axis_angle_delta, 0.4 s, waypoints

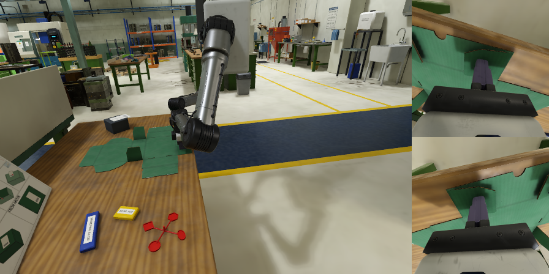R 262 -39 823, -4 19 -98, -19 96 19, 0. L 233 115 823, 4 -19 -98, -19 96 -19, 0. Base. Camera 77 1099 1332, 3 -90 -43, -100 -1 -6

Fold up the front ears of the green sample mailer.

right position: 0.0 -0.4 1.0; rotation: -0.25 -0.97 0.04 0.5; gripper: 4.0
left position: -0.1 0.5 1.0; rotation: 0.20 0.98 -0.04 0.5; gripper: 4.0
base: 0.0 0.0 0.0
